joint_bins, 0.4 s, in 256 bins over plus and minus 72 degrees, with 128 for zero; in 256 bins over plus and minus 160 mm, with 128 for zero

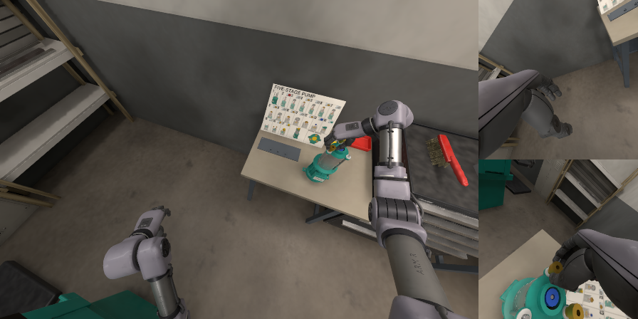R joints 42 38 67 67 -104 -70, 554 -474 1055, 0 0 -100, 39 92 0, 19, tips 15 30 124, 22 65 125, 5 63 125, -11 40 66, -27 38 59. L joints -15 -8 140 -7 -88 -9, 347 262 984, -1 6 -100, -100 2 1, 60, tips 15 -10 125, 24 -84 126, 5 -84 125, -14 -85 122, -36 -84 109. Torso joints 547. Base. Camera 225 -9 1643, 48 -7 -87, -14 -99 0

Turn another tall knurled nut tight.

95 135 173 100 168 223 3 131 150 116 127 115 122 128 116 122 128 129 124 128 128 126 128 128 128 128 128 128 159 128 128 128 128 128 128 128 128 128 128 128 128 128 128 128 128 128 128 128
